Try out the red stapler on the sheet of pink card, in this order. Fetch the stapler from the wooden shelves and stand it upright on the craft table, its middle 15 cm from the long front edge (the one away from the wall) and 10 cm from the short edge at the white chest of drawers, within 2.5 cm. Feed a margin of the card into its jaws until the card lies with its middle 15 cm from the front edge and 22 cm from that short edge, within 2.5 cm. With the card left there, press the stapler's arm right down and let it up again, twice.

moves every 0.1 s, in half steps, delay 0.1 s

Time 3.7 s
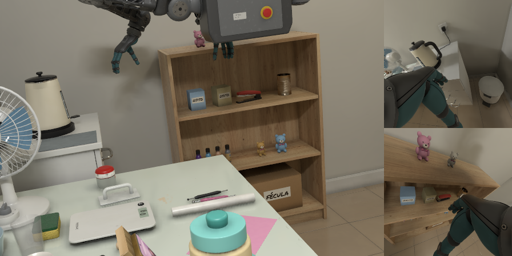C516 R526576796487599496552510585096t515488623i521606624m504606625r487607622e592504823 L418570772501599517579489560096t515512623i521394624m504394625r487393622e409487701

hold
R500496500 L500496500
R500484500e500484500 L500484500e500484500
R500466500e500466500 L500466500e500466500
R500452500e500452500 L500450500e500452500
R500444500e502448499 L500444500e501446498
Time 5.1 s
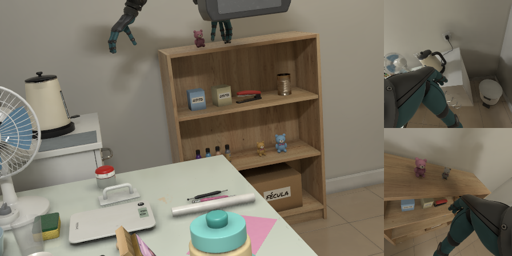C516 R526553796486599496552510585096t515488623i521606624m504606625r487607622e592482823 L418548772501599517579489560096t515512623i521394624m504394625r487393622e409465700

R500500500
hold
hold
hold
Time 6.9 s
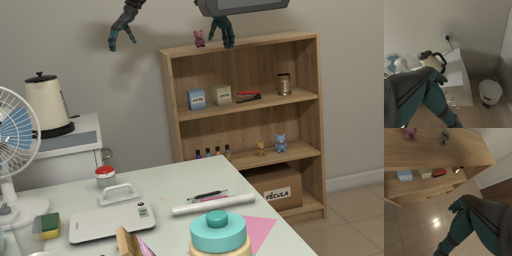C516 R524557777476587457565547560096t515488623i521606624m504606625r487607622e598498823 L418547772501599517579489560096t515512623i521394624m504394625r487393622e409463701

R491492438443528503500e534570487
R489484439441530504500e538574481
R488478441438534502500e539576475
R486470448434536500500e539578469
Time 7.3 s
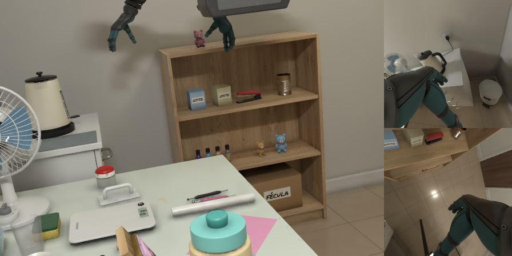C516 R522555763463565434572565524096t515488623i521606624m504606625r487607622e604512821 L418547772501599517579489560096t515512623i521394624m504394625r487393622e409463701

R485464459431536498500e542578464
R485458469429538497500e546578456
R484454479428540495500e548576449
R484454494425542491500e551574443
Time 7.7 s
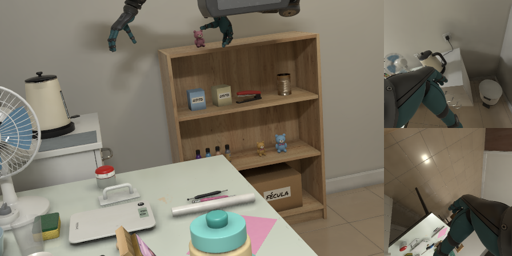C516 R518546754444531423572564473096t515488623i521606624m504606625r487607622e612527814 L418547772501599517579489560096t515512623i521394624m504394625r487393622e409463701

R486456510423542490500e552570438
R490460525422542488500e556566431
R495464541422542486500e556560425
R499474556419542485500e557554420
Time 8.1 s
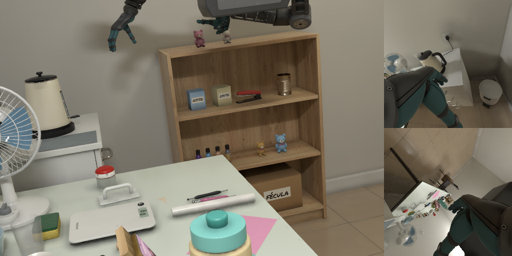C516 R514536756424498436561531427096t515488623i521606624m504606625r487607622e623541802 L418547772501599517579489560096t515512623i521394624m504394625r487393622e409463701

R504486569419542483500e558546418
R513502579418542481500e559538413
R521516585420540480500e561530411
R531532591420540480500e558522409
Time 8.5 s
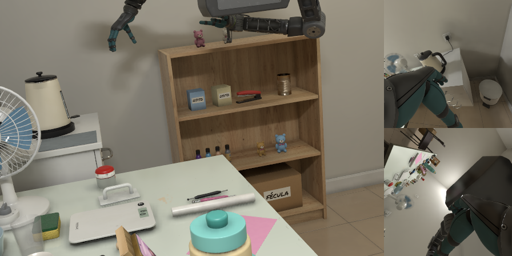C516 R514532770407481468536477410096t515488623i521606624m504606625r487607622e634551785 L418547772501599517579489560096t515512623i521394624m504394625r487393622e409463701

R542546594420540480500e559514411
R552560592422538480500e559504411
R563574586422536480500e555496414
R572584580424536481500e554488417
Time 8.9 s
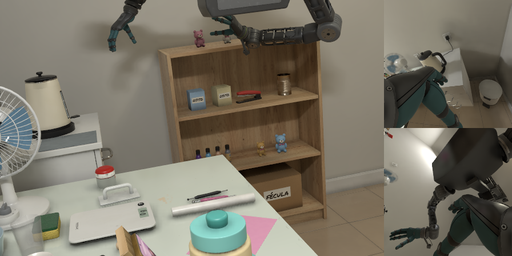C516 R522541790401488504506428431096t515488623i521606624m504606625r487607622e646554768 L418547772501599517579489560096t515512623i521394624m504394625r487393622e409463701

R582594571426534481500e553484419
R589600561428532480500
R595604551431532482500
R600604539433532483500
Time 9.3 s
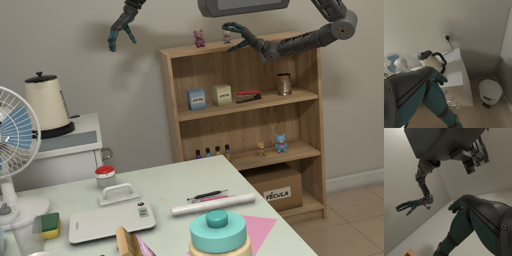C516 R538560806405511528483404478096t515488623i521606624m504606625r487607622e657550752 L418547772501599517579489560096t515512623i521394624m504394625r487393622e409463701

R605604527436530484500
R608600516440530485500
R608594508444528486500
R606588500449526487500
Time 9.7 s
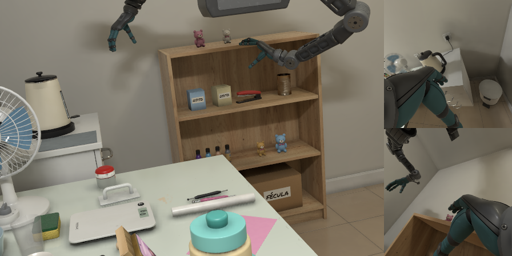C516 R560582812414536536472408527096t515488623i521606624m504606625r487607622e666543741 L418547772501599517579489560096t515512623i521394624m504394625r487393622e409463701

R602582495451526488500
R598574488454524490500
R593568483458522491500
R588560482462520492500
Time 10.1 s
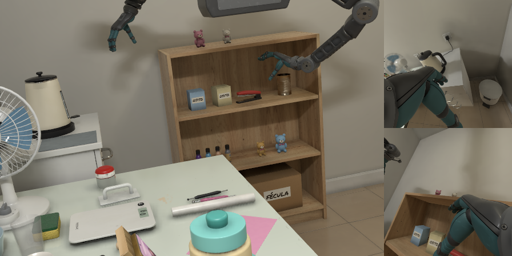C516 R581599811424556534473426562096t515488623i521606624m504606625r487607622e672534734 L418547772501599517579489560096t515512623i521394624m504394625r487393622e409463701

R582552480465520493500
R573544480469518492500
R567538480473516493500
R559532482478514494500
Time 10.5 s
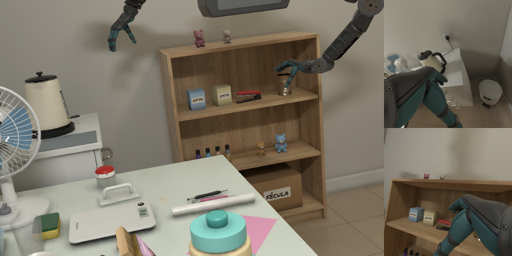C516 R598611807432567528480445581096t515488623i521606624m504606625r487607622e676527730 L418547772501599517579489560096t515512623i521394624m504394625r487393622e409463701

R551526482480512495500
R541522485482510497500
R532516487487508497500
R523512492491506498500
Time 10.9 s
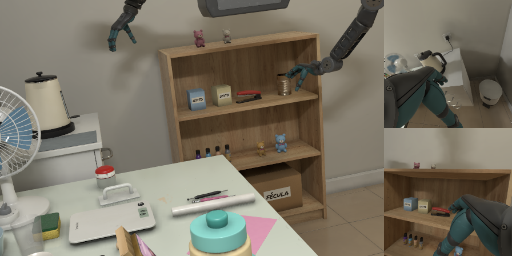C516 R609617803436574524485459590096t515488623i521606624m504606625r487607622e678523728 L418547772501599517579489560096t515512623i521394624m504394625r487393622e409463701

R515508494493504498500
R508504498
hold
hold
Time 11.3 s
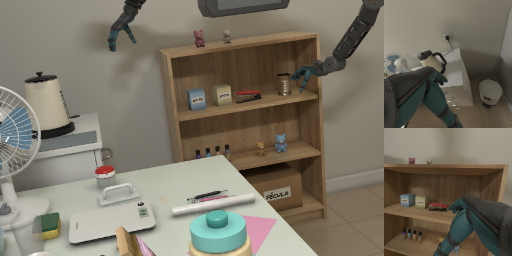C516 R613619802438576522488463592096t515488623i521606624m504606625r487607622e678521727 L418547772501599517579489560096t515512623i521394624m504394625r487393622e409463701

R493500512t500501500r500499500
R486502531t500506502i500497501m500498500r500495500
R472504557t500504501i500496501m500495500
R460508575t500507501i500496501m500495500r500495500
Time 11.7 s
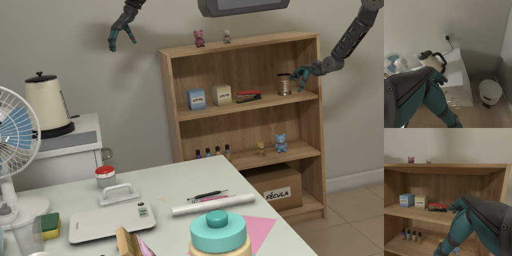C516 R611619806438576522488463592096t515491624i521604625m504605625r488603622e678523728 L418547772501599517579489560096t515512623i521394624m504394625r487393622e409463701

R454508589t500505500i500494500m500495500r500495500
R451510594t500505500i500495500m500490500r500495500
R452510598t500504500i500496500m500495500r500495500
R450510599500502500500t500505500i500491500m500491500r500490500
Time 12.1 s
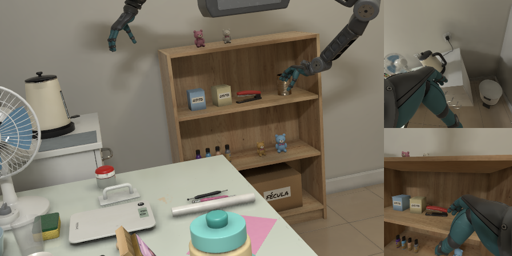C516 R602621824438575522488463592083t515498624i521597625m504596625r488597622e673533736 L418547772501599517579489560096t515512623i521394624m504394625r487393622e409464701

R450508597t500505500i500495500m500495500r500495500
R449508595t500510500i500491500m500490500r500495500
R454508591500500500500t500504500i500496500m500495500r500495500
R459508586t500504500i500496500m500495500
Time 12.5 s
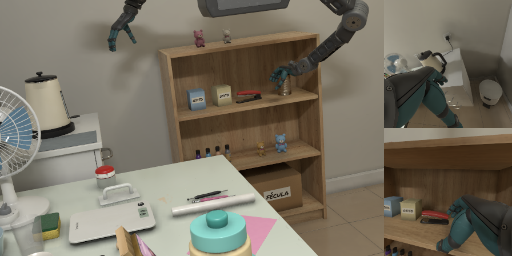C516 R592623843438575522489463592066t515506625i521588626m504587625r488589622e666543749 L418547772501599517579489560096t515512623i521394624m504394625r487393622e409464701

R468506567t500504500i500496500m500496500r500495500
R477504544i500496500r500496500
R489502520t500504500i500497500
Rt500506500i500497500m500498500
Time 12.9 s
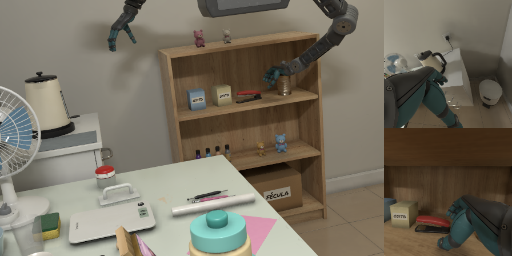C516 R586624855438575522488463592058t515510625i521583626m504582625r488583622e659547761 L418547772501599517579489560096t515512623i521394624m504394625r487393622e409464701

Rt500499500i501500500m500499500
Rt500499500i500499500
Rm500501500
R495502504
R484504511
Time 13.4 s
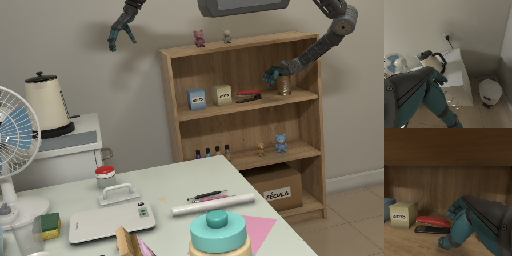C516 R586624856438575522489463592055t515511625i521582626m504581625r488583622e659547761 L418547772501599517579489560096t515512623i521394624m504394625r487393622e409463701

R471508522
R455512533
R444516538t500501500m500499500
R439516542500502500500
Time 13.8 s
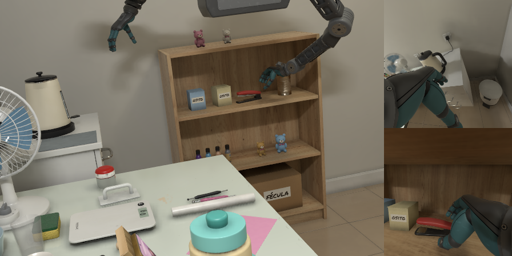C516 R581626859438575522489463592055t515511625i521581626m504582625r488583622e654550765 L418547772501599517579489560096t515512623i521394624m504394625r487393622e409463701

R445520540
R451524534
R462528527r500499500
R474530519
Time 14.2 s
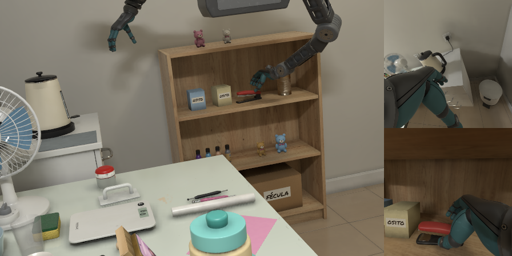C516 R569630867438575523489463592054t515512625i521581626m504581625r488583622e643554772 L418547772501599517579489560096t515512623i521394624m504394625r487393622e409464701

R485530512
R492530508
R495522505
hold
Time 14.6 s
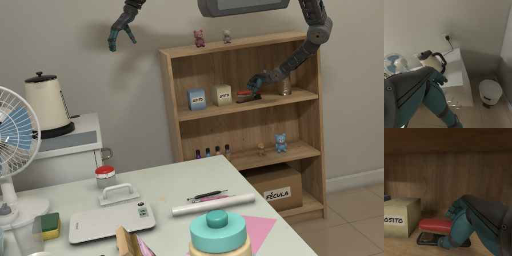C516 R565636870438575523489463592054t515512625i521581626m504581625r488582622e635555777 L418547772501599517579489560096t515512623i521394624m504394625r487393622e409464701

hold
R501502498
Rt500505500i500495500m500495500r500499500
Rr499500500
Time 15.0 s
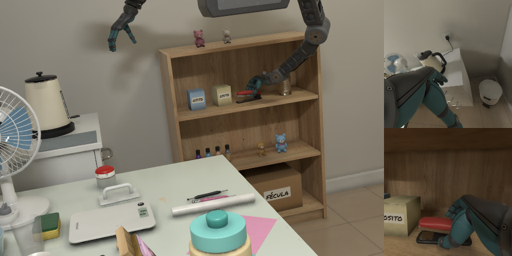C516 R565637871438575523489463592054t515512625i521581626m504581625r488583622e634556778 L418547772501599517579489560096t515512623i521394624m504394625r487393622e409463701

Ri500495500m499500500
Rt500504500i500495500m500501500
Rt500504500i500494500
Rt500504500i500498500r501500500
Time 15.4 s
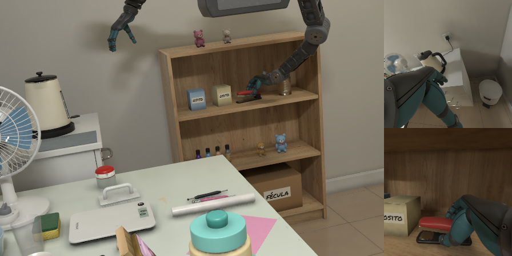C516 R565637871438575523489463592045t515518625i521575626m504581626r487584622e634556778 L418547772501599517579489560096t515512623i521394624m504394625r487393622e409463701

Rt500504500i500500499
Rt500504500
Rt500504500
Rt500504500i500501501
Rt499504500i500501501
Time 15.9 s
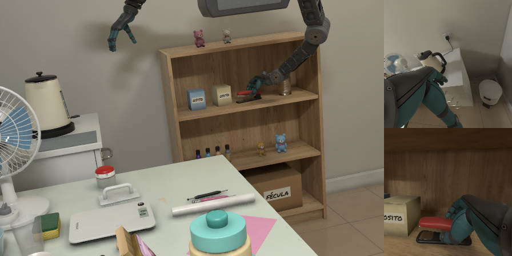C516 R565637871438575523489463592040t516523625i521575625m504581626r488584622e634556778 L418547772501599517579489560096t515512623i521394624m504394625r487393622e409463701

Rt499504500
Rt500504500
Rt500504500
Rt500504500
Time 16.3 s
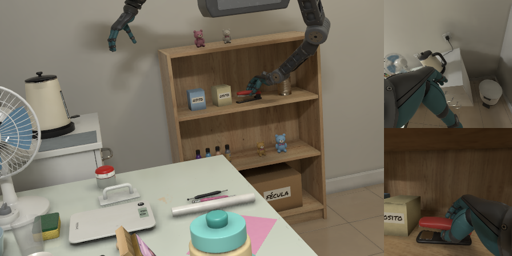C516 R565637871438575523489463592036t515528625i521576626m504581626r488584622e634556778 L418547772501599517579489560096t515512623i521394624m504394625r487393622e409463701

Rt500501500
Rt501509497i500492499m500496499r500498500
Rt502520492i500485497m500492498r500497500
Rt503529487i499481495m500489497r500495500
Rt503527489m500490498
Rm500490498r500495499
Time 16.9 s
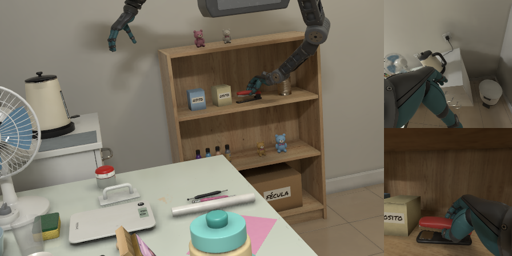C516 R565637871438575523489463592030t515532624i521574625m504580625r488583622e634556778 L418547772501599517579489560096t515512623i521394624m504394625r487393622e409463701

Rr500495499
Rt504527489r500495499
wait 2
R504490491
R509476481
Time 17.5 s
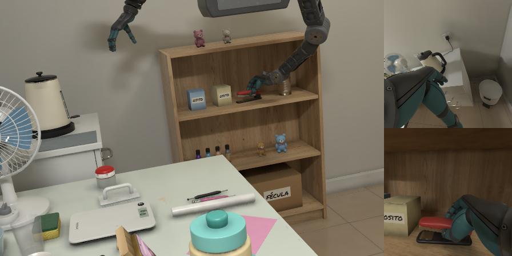C516 R565637871438575523489463592030t515532624i521573625m504580625r487583621e634556778 L418547772501599517579489560096t515512623i521394624m504394625r487393622e409463701

R522466467m500490498r500494500
R534462458t501513494i500487497m500494499r500496500
R542462447t501507497m500496500r500496500
R541466439t498483508i501504503m500499502r500496501
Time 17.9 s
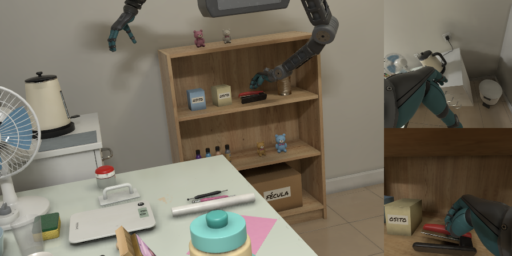C516 R569631865439576523489463592000t517553616i520561623m504570623r487577621e642555770 L418547772501599517579489560096t515512623i521394624m504394625r487393622e409463701

R527480455t498484507i500502502m500499502r500496501
R509492481t498488506i500500502m500498502r500496500
Rt499498502i500497500m500496500r500494500
Ri500495500m500495500r500495500
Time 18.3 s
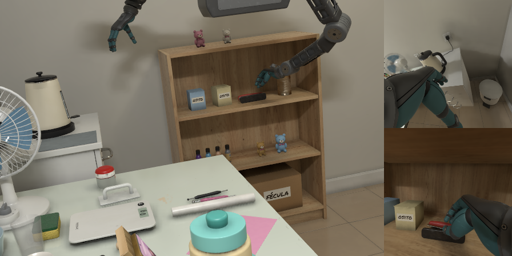C516 R574627856439576523489463592012t515538624i521563625m504567625r488572622e650554760 L419547771501599517579489560096t515512623i521394624m504394625r487393622e409463701

Rt500503500i500495500m500495500r500495500
Rt500504500i500495500m500495500r500495500
Ri500495500m500495500r500495500
Ri500495500m500495500r500495500
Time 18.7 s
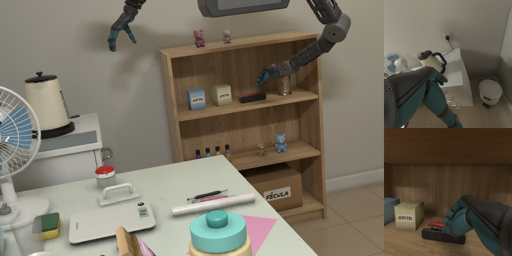C516 R574626857438575523489463592003t515541624i521557625m504561625r488565622e650554760 L418547772501599517579489560096t515512623i521394624m504394625r487393622e409463701

R500498500i500495500m500495500r500495500 L500502500
Rm500495500r500495500 L500504500
Rm500495500r500495500e505510495 L500510500e500510500
Rt501505498i500495498m500499499r500492500e508516492 L500516500e500518500
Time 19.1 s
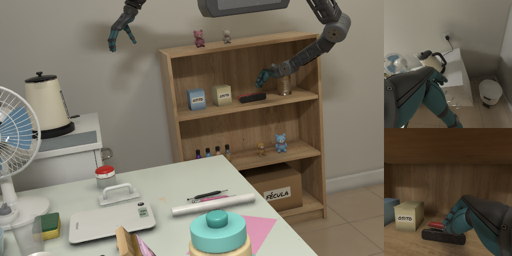C516 R574626857438575523489463592000t515542625i521553626m504555625r488559622e650554760 L418547772501599517579489560096t515512623i521394624m504394625r487393622e409464701

Rt502517493i499489495m500496497e509522489 L500522500e502524499
Rt502519493i499488496m500497498e511522489 L500524500e500526500
Rt502508497i499494498m500499500e511526489 L500530500e500530500
Rt502502500i499496499m500501501e513528488 L500534500e500534500
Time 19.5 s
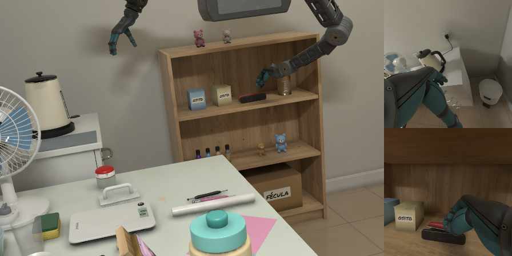C516 R574626857438575523489463592000t514545623i521552626m504552624r488551622e652558759 L418551772501599517579489560096t515512623i521394624m504394625r487393622e409468701

Rt501502499i500497499e513532486 L500538500e500538500
R500498500e513536486 L500542500e500542500
Re513538486 L500544500e500544500
Ri500499499e513538488 L500546500e500546500
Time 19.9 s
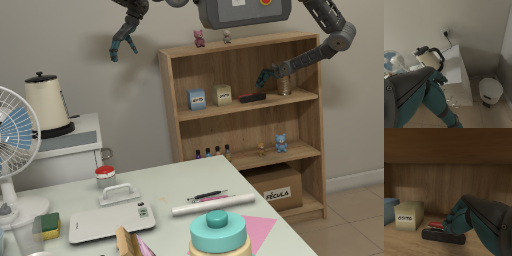C516 R574626857438575523489463592000t513542624i521550626m504553625r488551622e654564756 L418559772501599517579489560096t515512623i521394624m504394625r487393622e409476701

Re513538488 L500546500e500546500
R502500499t501504499e512538491 L500546500e500546500
Re512538491 L500546500e500546500
Re511538493 L500546500e500546500
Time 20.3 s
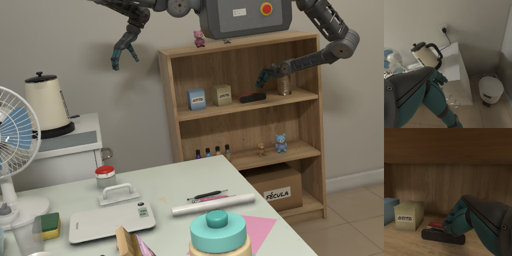C516 R574626857438575523489463592000t513542624i521549625m504553625r488551622e656572754 L418568772501599517579489560096t515512623i521394624m504394625r487393622e409485701

Rt501504498i500501500e511538493 L500544500e500546500
Re509538495 L500542500e499544498
Re509534495 L500538500e500540500
Re508530498 L500536500e500536500
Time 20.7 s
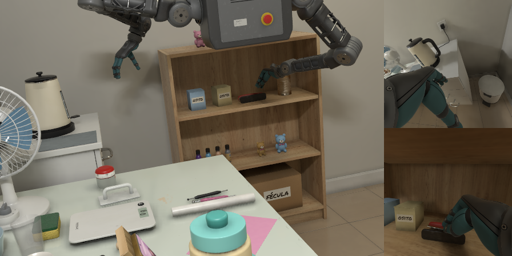C516 R574626857438575523489463592000t513541624i521549625m504553625r488551622e659580752 L418577772501599517579489560096t515512623i521394624m504394625r487393622e409494701

Re508526498 L500532500e500532500
R500502500e506522498 L500528500e500528500
Re504518499 L500522500e500522500
Re504514499 L500516500e500516500
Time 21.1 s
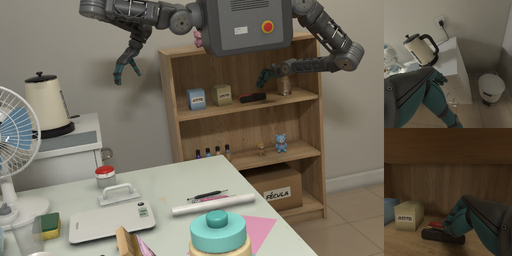C516 R574626856438575523489463592000t513541624i521549625m504553625r488551622e660585752 L418584772501599517579489560096t515512623i521394624m504394625r487393622e409501701

L500512500e500512500
L500506500
hold
Ri501501500
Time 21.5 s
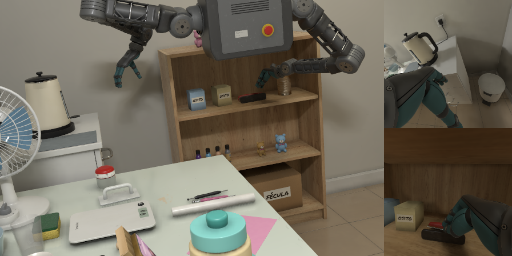C516 R574626857438575523489463592000t513541624i521549625m504553625r488551622e660587752 L418586772501599517579489560096t515512623i521394624m504394625r487393622e409503701

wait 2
R499502502t501502499i501505501m500501500r500501500
R497502505498500499500t500488502i502518504m500513502r499514502
R494504508497500497500t500467502i502535503m500531502r499534502
R492504510495498497500t501459500i502542500m500533501r500536501
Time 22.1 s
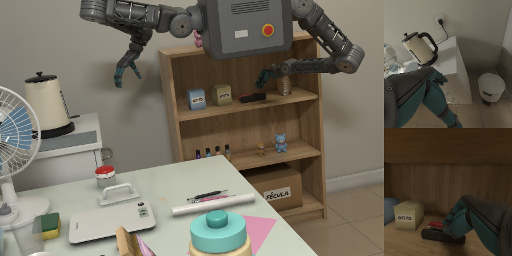C516 R574626857439576522489464593009t513535625i523558628m504561626r487559623e660587752 L418586772501599517579489560096t515512623i521394624m504394625r487393622e409503701

R491506511495498495500t501468498i499528498r501524499
R491506513492498494500t501484498i497514497m500515498r501511498
R488508516492498494500i498508497r500508498
R487508520492496494500
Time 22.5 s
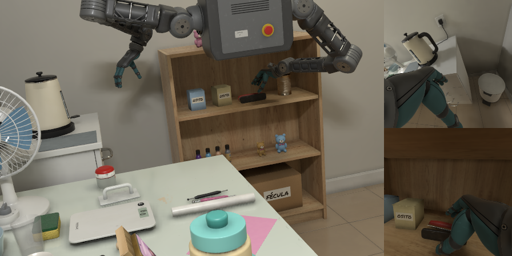C516 R572628859441579518487469594077t514498624i522588629m504592626r487591623e659588756 L418586772501599517579489560096t515512623i521394624m504394625r487393622e409503701

R484508523490496492500i500507497
R484510523489496491500t501501500i499503498
R482510524487496491500
R482512524487496491500
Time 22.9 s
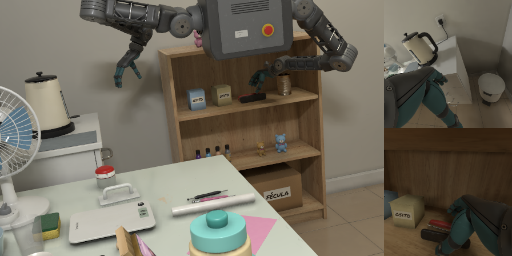C516 R569630863445583511482476595083t515498624i521595625m504595625r487596622e657587764 L418586772501599517579489560096t515512623i521394624m504394625r487393622e409503701

R483510521489498491500
R484508519492498492500
R486508516492498494500
R488506516492496494500
